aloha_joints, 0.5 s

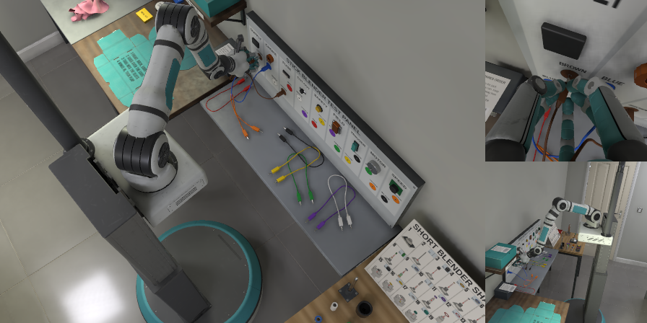R joints -33 68 95 37 -38 122, 674 293 209, 79 7 -61, -36 -75 -56, 16, tips 0 -15 147, 14 -4 147, 9 12 146, -8 16 148, -16 -8 148. Torso joints 956. Base. Camera -69 -649 1692, 25 38 -89, 75 -66 -7
[-0.583, 1.187, 1.663, 0.648, -0.670, 2.133, 0.10, 0.000, -0.015, 0.147, 0.014, -0.004, 0.147, 0.009, 0.012, 0.146, -0.008, 0.016, 0.148, -0.016, -0.008, 0.148, 0.956, 0.000, 0.000, 0.000]

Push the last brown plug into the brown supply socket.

[-0.583, 1.186, 1.663, 0.648, -0.669, 2.134, 0.09, 0.000, -0.014, 0.147, 0.015, -0.004, 0.147, 0.008, 0.011, 0.146, -0.012, 0.010, 0.146, -0.015, -0.002, 0.146, 0.956, 0.000, 0.000, 0.000]
